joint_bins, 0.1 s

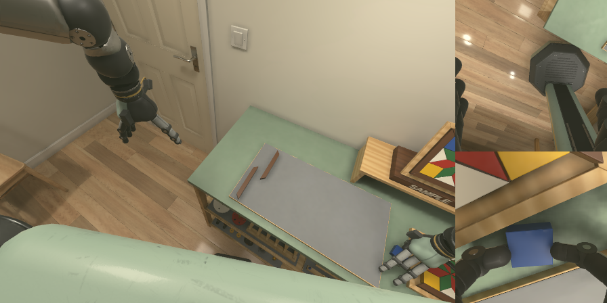R joints 54 90 -95 98 -51 -4 -41, 302 -556 13, -3 3 -100, -74 67 4, 35, tips 0 -27 129, 23 99 132, 0 25 130, -23 100 131. L joints -31 134 33 127 -61 25 -112, 426 287 321, 0 0 -100, 0 -100 0, 126, tips 0 76 145, 23 -74 147, 0 -74 147, -23 -74 147. Torso joints 866. Base. Camera 125 11 732, 57 10 -82, 17 -98 0

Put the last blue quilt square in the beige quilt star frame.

130 131 131 131 123 128 128 40 128 128 128 128 125 130 128 128 128 128 126 130 128 128 128 128 128 128 128 255 128 128 128 128 128 128 128 128 128 128 128 128 128 128 128 128
